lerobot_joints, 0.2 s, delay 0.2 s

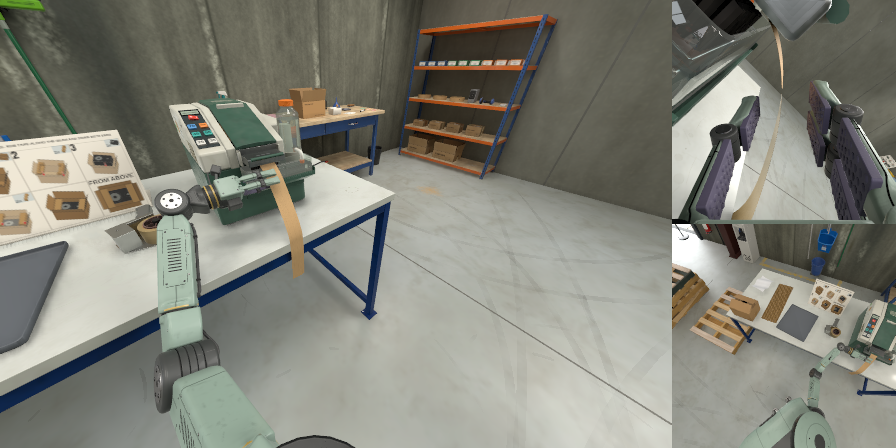R joints -43 62 31 73 68 74 4, 889 46 177, 43 -90 0, -60 -29 74, 40. Torso joints 609. Base. Head -12 35. Camera 242 -18 456, 80 -17 -57, -21 -98 0
{"j1.pos": -43.4, "j2.pos": 62.4, "j3.pos": 30.8, "j4.pos": 72.9, "j5.pos": 67.5, "j6.pos": 74.5, "j7.pos": 4.1, "grip.pos": 33, "t1.pos": 609.0, "forward.pos": 0.0, "left.pos": 0.0, "turn_left.pos": 0.0, "pan.pos": -11.9, "tilt.pos": 34.9}

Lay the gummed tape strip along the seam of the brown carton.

{"j1.pos": -43.5, "j2.pos": 62.4, "j3.pos": 30.8, "j4.pos": 73.1, "j5.pos": 67.5, "j6.pos": 74.4, "j7.pos": 4.0, "grip.pos": 0, "t1.pos": 609.0, "forward.pos": 0.0, "left.pos": 0.3, "turn_left.pos": 0.0, "pan.pos": -12.0, "tilt.pos": 34.9}
